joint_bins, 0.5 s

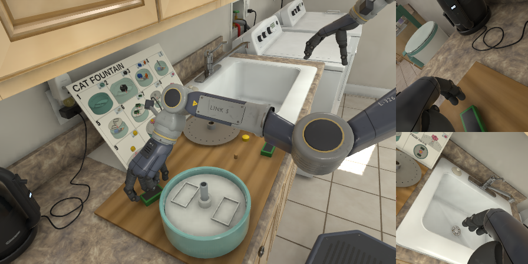R joints 28 108 -77 119 -105 94 -89, 404 -48 1145, 0 0 -100, 100 0 0, 96, tips 15 -12 123, 21 106 124, 4 106 125, -13 107 122, -28 104 102. L joints 46 72 -64 40 24 -80 73, 597 577 970, 0 0 -100, -15 -99 0, 74, tips 15 -2 125, 24 -91 125, 6 -92 125, -10 -40 66, -22 -39 60. Torso joints 639. Base. Camera 198 817 1441, 55 -60 -58, -77 -64 -6

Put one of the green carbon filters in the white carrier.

128 128 128 128 128 128 128 255 128 128 128 128 128 128 128 128 128 128 128 128 128 128 128 126 127 128 124 127 132 128 197 128 128 128 128 128 128 128 128 128 128 128 128 128 128 128 128 128 128 128
